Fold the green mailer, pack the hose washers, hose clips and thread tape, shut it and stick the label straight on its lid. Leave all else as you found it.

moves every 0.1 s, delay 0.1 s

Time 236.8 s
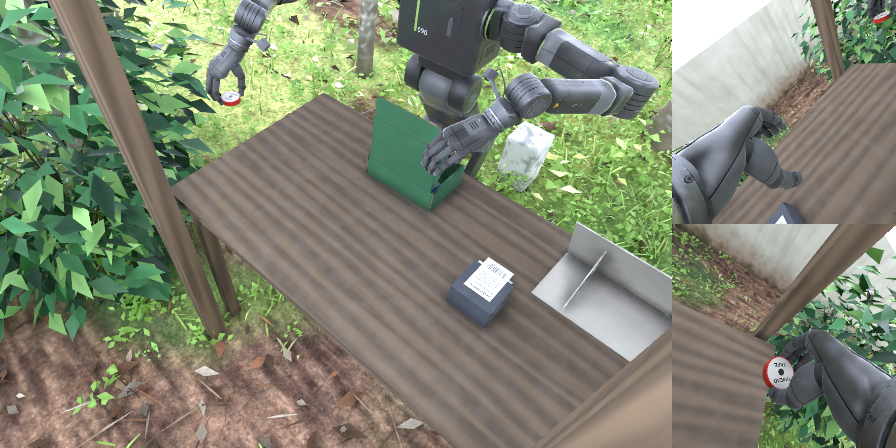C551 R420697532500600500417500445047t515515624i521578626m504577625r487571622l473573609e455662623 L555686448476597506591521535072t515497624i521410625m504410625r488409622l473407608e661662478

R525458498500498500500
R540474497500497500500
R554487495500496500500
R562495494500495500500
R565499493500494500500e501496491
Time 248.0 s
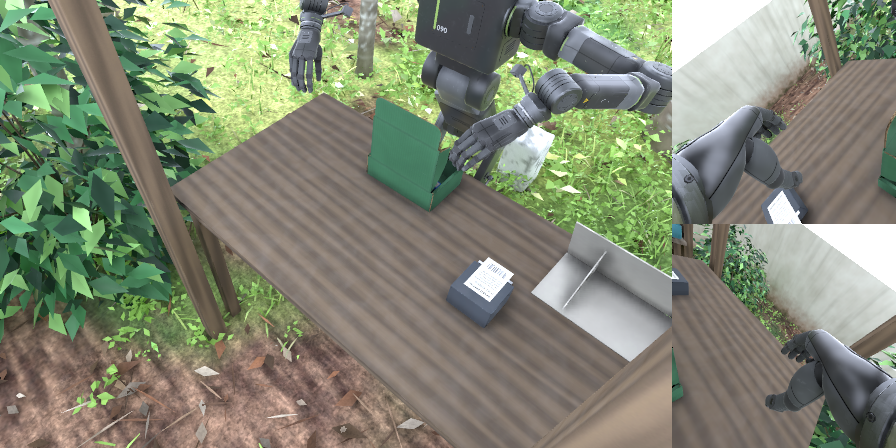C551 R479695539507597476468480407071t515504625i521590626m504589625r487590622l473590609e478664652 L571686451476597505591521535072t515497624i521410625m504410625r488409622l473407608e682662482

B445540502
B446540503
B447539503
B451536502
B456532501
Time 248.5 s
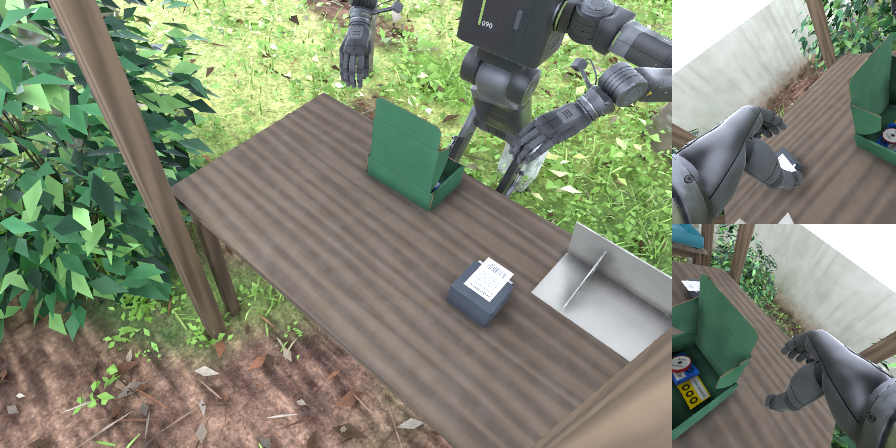C551 R517694545507597476469480407071t515504625i521590626m504589625r487590622l473590609e511664656 L611686457476597505591521536072t515497624i521410625m504410625r488409622l473407608e716662488

B463527501
B471521502
B480514501
B490507501
hold
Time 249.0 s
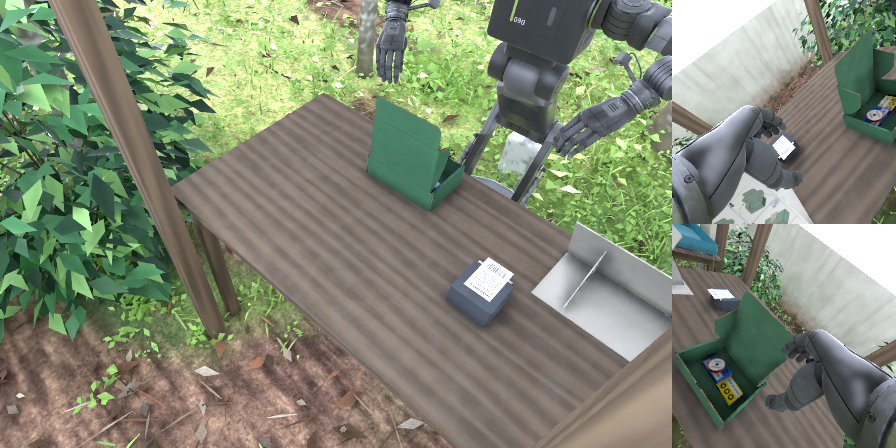C551 R540694549506597476470479407071t515504625i521590626m504589625r487590622l473590609e532664660 L634686462475597505590521537072t515497624i521410625m504410625r488409622l473407608e738662493

hold
hold
hold
hold
hold
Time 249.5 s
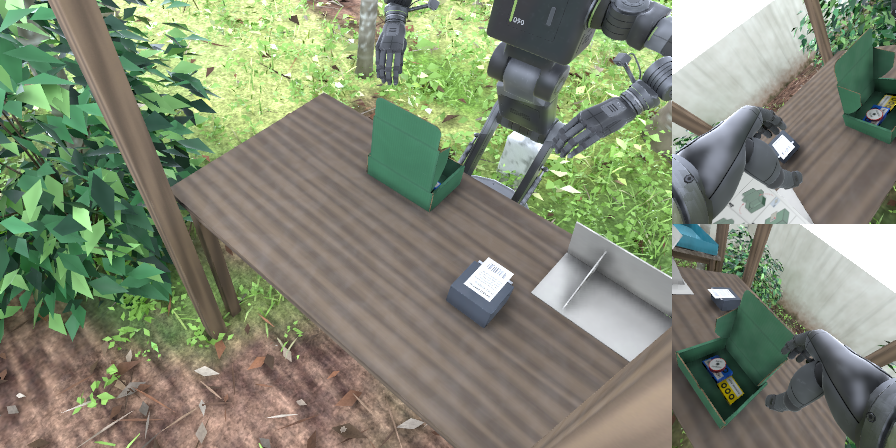C551 R539695548507597476469480407071t515504625i521590626m504589625r487590622l473590609e533664660 L633687461476597505591521537072t515497624i521410625m504410625r488409622l473407608e739662493

hold
hold
R509497490501506502500m500499500r500499500l499500500 L491508507503497501500r500501500l500501500
R521494479501513504500t500506500i500495500m500493500r500494500l500495500 L483518515505493503500t500498500i500502500m500502500r500502500l500502501
R532491468501519506500t500511500i500490500m500489500r500488500l500491500 L475528521508491504500t500494500m500501500
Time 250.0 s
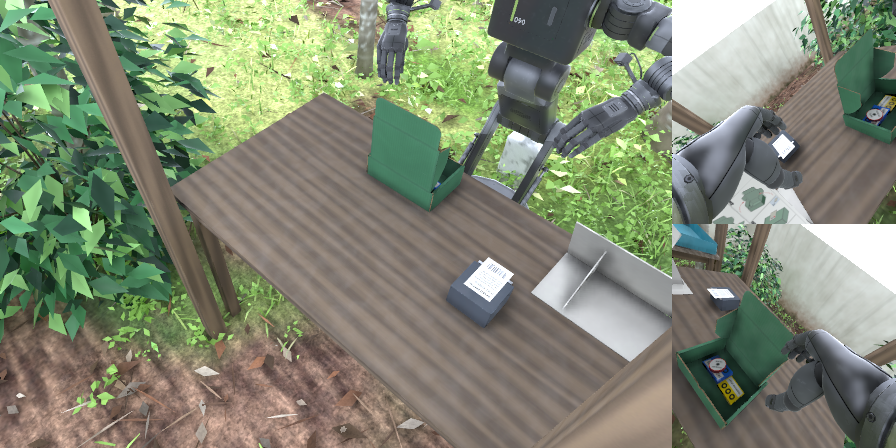C551 R540694547505597477467480408070t515504625i521590626m504589625r487590622l473589609e533664658 L632687462475597506590521539072t515497624i521410625m504410625r488409622l473407608e739662493

R537490462501522507500t500511500i500490500m500488500r500488500l500492499 L472533524509489505500t500497500m500502500r500502500l500502501
R537488457500522508500t500510500i500489500m500489500r500488500 L469536526510488505500t500496500i500502500r500502500
R530489456500520507500t500510500i500489500m500495500r500495500l499493499e512488413 L469536526510487506500t500499500i500503500m500503500r500503500l500502501
R518490454500515505500t500508500i500494500m500495500r500494500l499496500e517487427 L468535527510487506500t500496500i500502500m500501500
R505492452500509503500t500503500i500495500m500496500l500495500e518489444 L468535529510488506500t500499500i500502500m500502500r500502500l500502500
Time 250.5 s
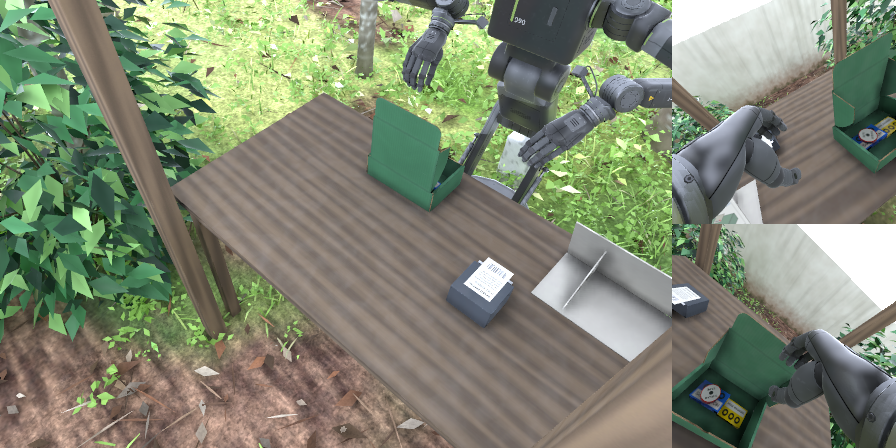C551 R556690527487597479439476424040t515519625i521574626m504573625r487574622l473577609e532662620 L618704475465593515579520559064t515492624i521413625m504412625r488412622l473410609e732668489

R494495451500504501500m500499500 L468535529510488506500t500496500l500502500
R488495451500501501500t500505499i500495499m500498499l500498500 L468535528510487505500t500499500i500503500m500503500r500502500
R487496456t500502500i500500499m500499500r500499500 L468533525510487505500t500497500i500502500m500501500l500502500
R489496465i500501500 L469529518510489506500t500494500i500504500m500502500r500502500
R494497480 L469523503509492507500t500501500i500501500m500502500
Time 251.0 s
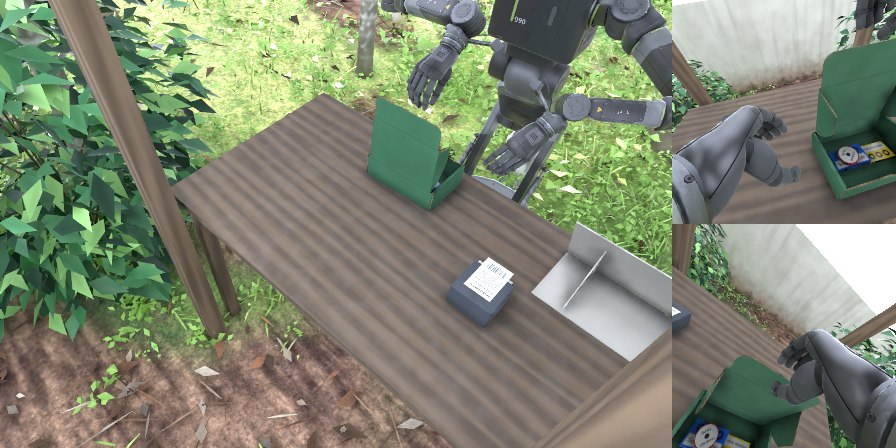C551 R554687502482597482434475430028t515525624i521567625m504570625r487570622l473572609e540659597 L601723489453585523562514577058t515489624i521416625m504415625r488415622l473413609e718684487

L468515487508495508500e476519501
L466508472507498509500e476509498
L464503464506500509500e473502496
L462501461503500507500e466498495
L460503465502500505500
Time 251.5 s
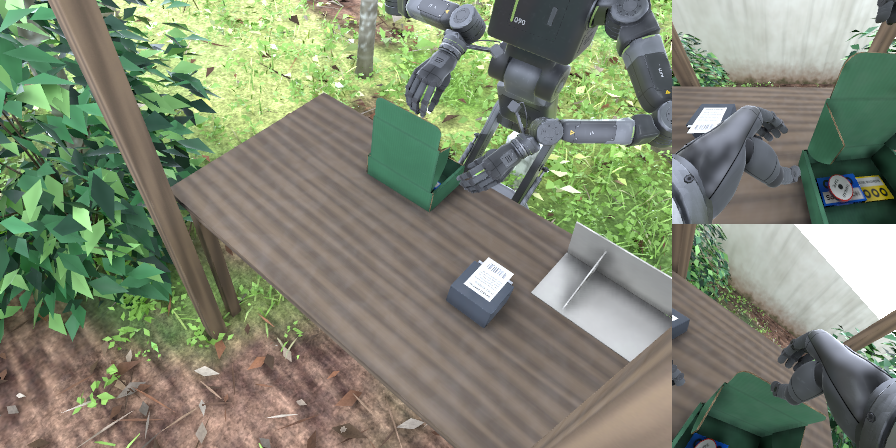C551 R552686496482597481434474430030t515524625i521569626m504569625r487569622l472572609e542659594 L583731481440574531555509583057t515489624i521417625m504417625r488416622l473415609e704693487

L457505475
L457506486
L463507501
L471506509
L484503508
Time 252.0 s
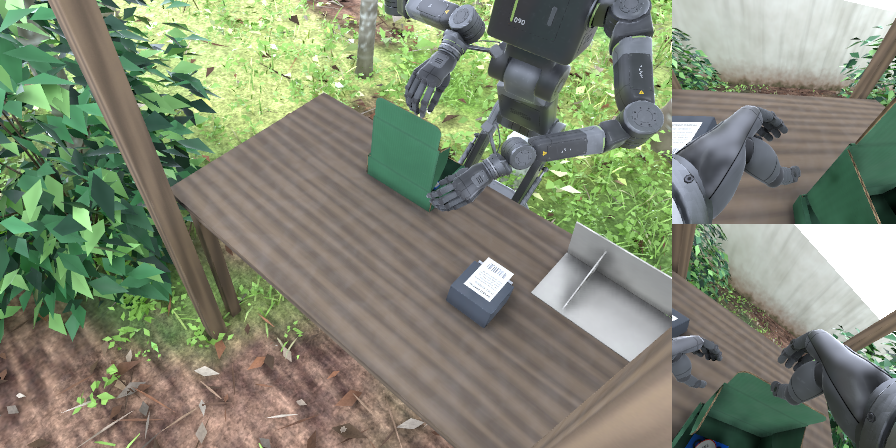C551 R552687496482597481434474430030t515524625i521569626m504569625r487569622l472572609e542659594 L562734471437570533555510583057t515489624i521417625m504417625r488416622l473415609e683693487

L495500503
hold
hold
R500506501t500502500i500499500r500499500l500499500 L491498505
R500513501t500503500i500497500m500497500r500498500l500497500 L481497510
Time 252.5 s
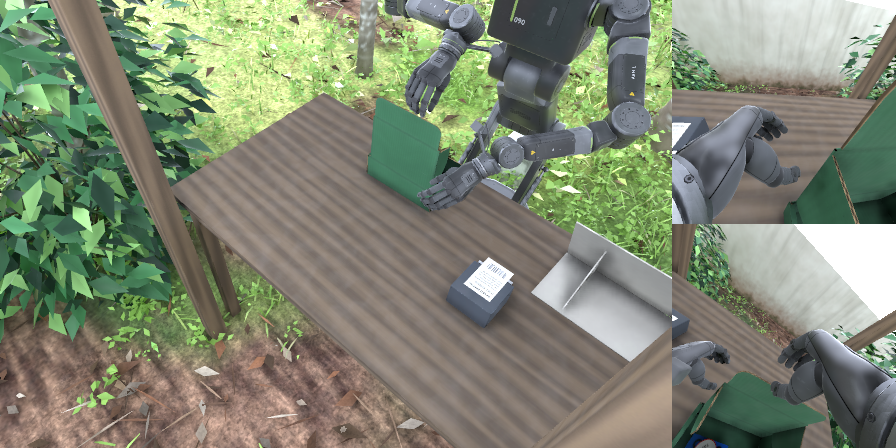C551 R552686496482597481434474430030t515524625i521569626m504569625r487569622l472572609e542659594 L557736473437570532554510583057t515489624i521417625m504417625r488416622l473415609e679695489

R499520502t500505499m500498500 L476497513
R499522502t500502500i500498500m500498500r500498500e499509502 L480498513e480501505
R500521502t500504499i500498499l500499500 L488498509
R501516501t499500500i500499500m500499500
R502508501t500499500m500499500 L501498501
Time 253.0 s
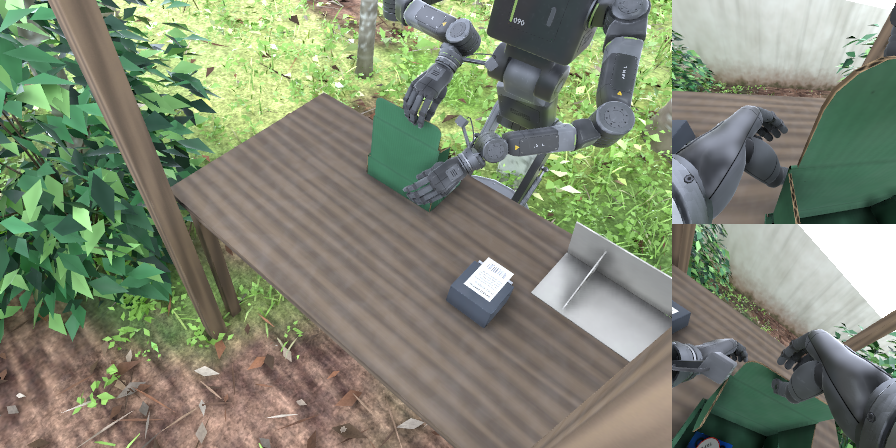C551 R552695496482597481434474430024t515528624i521566626m504567625r487567622l472569609e542663595 L548735478437570533555510583057t515489624i521417625m504417625r488416622l473415609e670696491

R501503501
hold
hold
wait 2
Rt500504500i500494500m500495500r500495500l500495500
hold
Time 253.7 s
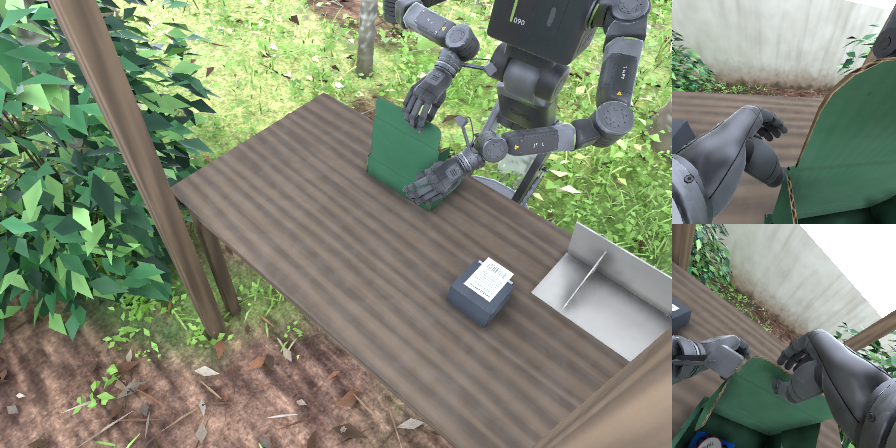C551 R552699496482597481434474430023t515528624i521566626m504566625r487567622l472569609e542665595 L548735478437570532554511583057t515489624i521417625m504417625r488416622l473415609e670696491

Rt500504500i500494500m500494500r500494500l500495500
Rt500504500i500494500m500494500r500494500l500495500
Rt500504500i500494500m500495500r500494500l500495500
Rt500504500i500493500m500494500r500494500l500495500
Rt500504500i500494500m500494500r500494500l500495500
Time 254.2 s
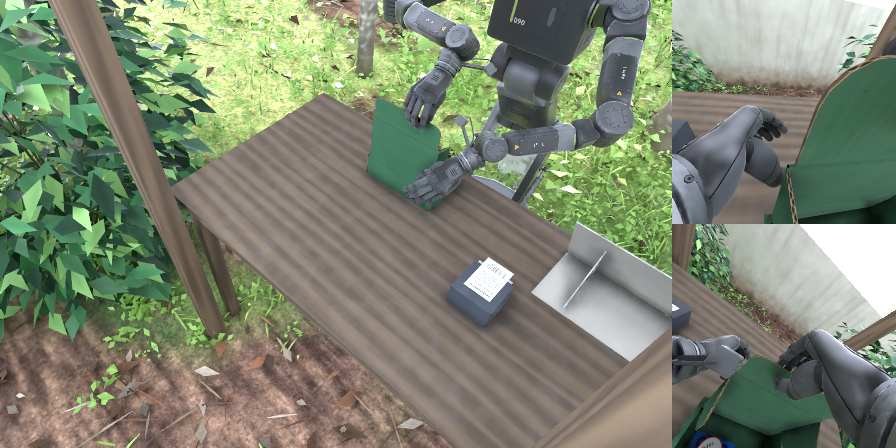C551 R552699496482597481434474430008t515534624i521556626m504557626r487557622l472560609e542665595 L548735478437570532554511583057t515489624i521417625m504417625r488416622l473415609e670696491

Rt500504500l500495500
Rm500497499l500496500
Rt500506498i499495498m500499499r500494499l500493500
Rt501512496i499493498m500498499
Rt502517494i499492497m500497498r501498499l501499500
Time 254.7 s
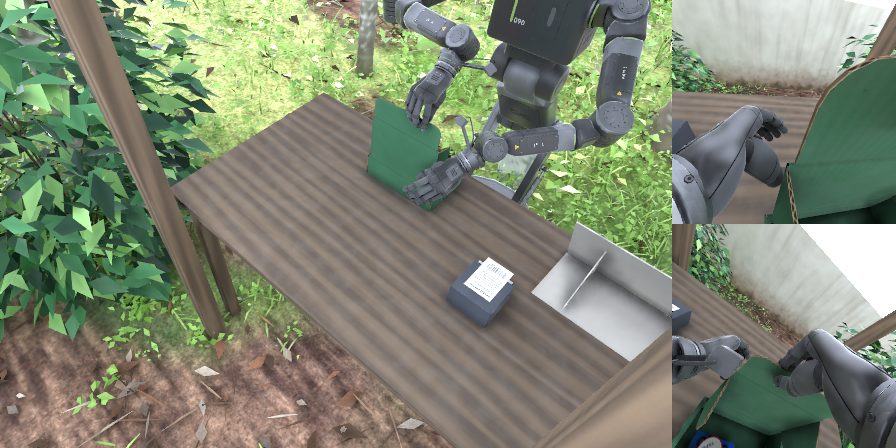C551 R552699496482597481434474430001t515535625i521550626m504551625r487551622l472553610e542665595 L548735478437570532554511583057t515489624i521417625m504417625r488416622l473415609e670696491

Ri500495498r501498499l502498499
R502499503498500501500m500499499
R506499507494500504500r500498499l501498499
R510501511491500508500i499493497m500498499
R512503513489500510500t501515495l500499500
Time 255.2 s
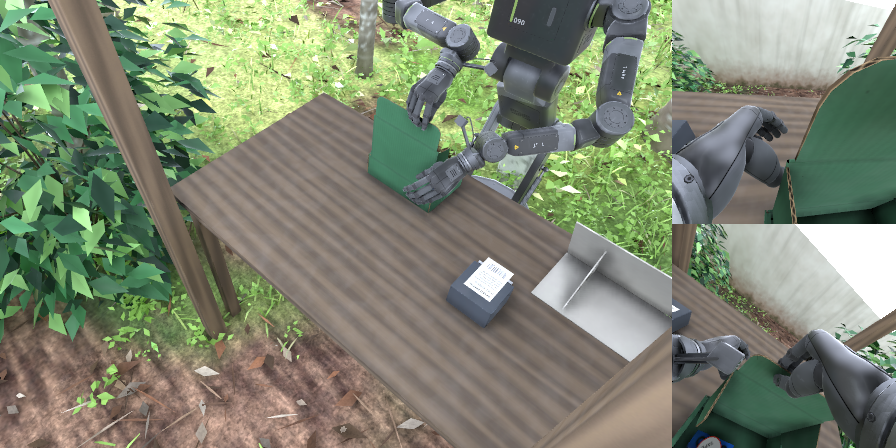C551 R553699497480596478435470430000t516536624i522550626m504551624r487550622l472551609e541665596 L548735478437570532554510583057t515489624i521417625m504417625r488416622l473415609e670696491

R511505514487500511500
R510507513487501512500e499513505
R509510512487501512500e500514504
R509513511487501512500e501517503
R508516511487500512500t501514495l501497499e503520502
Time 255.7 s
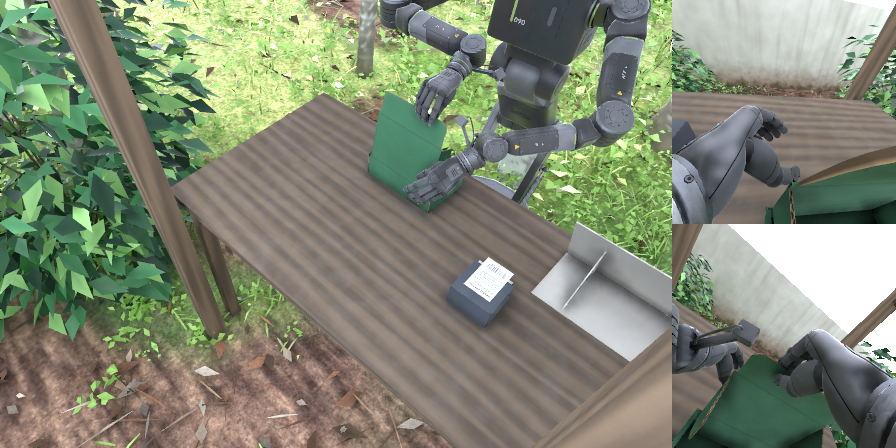C551 R558700502462582458444443440000t516537624i522551626m504551624r487550622l472552610e540671600 L548735478437570532554511583057t515489624i521417625m504417625r488416622l473415609e670696491

R507519510487501512500e504520500
R505522508487501512500
R504524507487501511500
R503524506487501511500t500511496i498490496m501495498r501496498l502496499
R502523505487501512500
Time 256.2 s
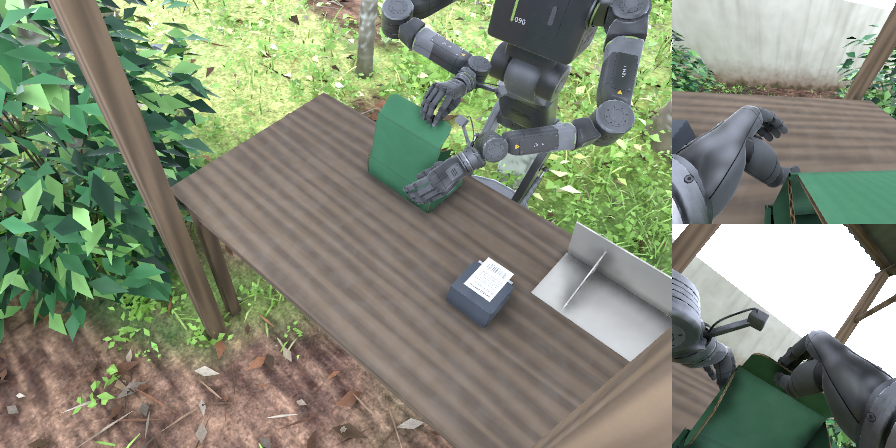C551 R562705506446560441459420456000t516539624i522552626m504552625r487551622l472551610e542680600 L548735478437570532554511583057t515489624i521417625m504417625r488416622l473415609e670696492

R501523504487501512500
R500523503487500512500l499500500e512520494
R500522503488500511500e512518493
R499520502490500509500e512520496
R498516501494501506500i499492497m500496498r501498499l500499500e509518500
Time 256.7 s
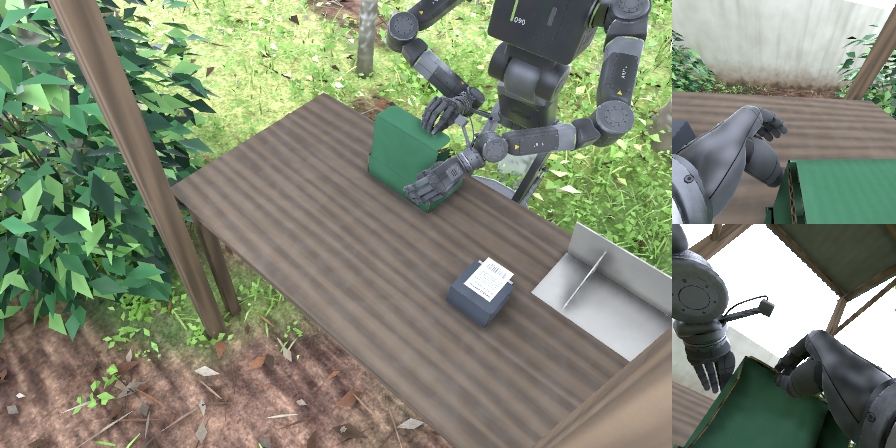C551 R563714507436532430478405477000t516537624i521551626m504552625r487551622l473549609e547691597 L548735478437570532554511583057t515489624i521417625m504417625r488416622l473415609e670696491

Re505511502
hold
R498505501501500499500
R498505501
hold
